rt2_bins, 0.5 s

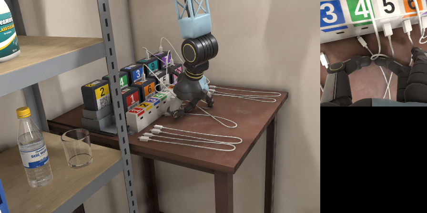R 625 -186 10, 35 -28 -89, -40 -91 12, 7, tips 0 -18 156, 30 108 169, 0 12 158, -30 109 168. Base. Camera 191 822 484, 43 -82 -37, -90 -43 -9

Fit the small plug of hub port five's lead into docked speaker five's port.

0 128 129 127 130 127 128 217 128 123 129 128 145 116 128 136 130 128 149 111 128 128 128
